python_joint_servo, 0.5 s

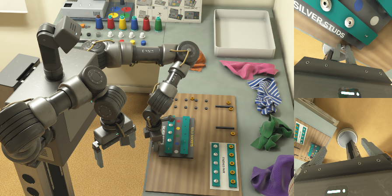R joints 153 31 -112 122 -73 52 -151, 372 -212 456, 0 0 -100, -50 -86 0, 110. L joints 86 30 -120 133 -68 -24 43, 335 222 21, 0 0 -100, 56 -83 0, 16. Torso joints 747. Base. Camera 790 -994 1452, -28 70 -66, 94 35 -3
right.servo_j([2.677, 0.542, -1.946, 2.133, -1.266, 0.906, -2.632])
right.gripper.move(0.110)
left.servo_j([1.493, 0.532, -2.088, 2.329, -1.192, -0.425, 0.758])
left.gripper.move(0.016)
torso.move(0.747)
base.move(0.000, 0.000, 0.000)

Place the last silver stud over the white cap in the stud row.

right.servo_j([2.676, 0.543, -1.946, 2.136, -1.265, 0.904, -2.630])
left.servo_j([1.577, 0.532, -2.062, 2.385, -1.217, -0.345, 0.815])
left.gripper.move(0.014)
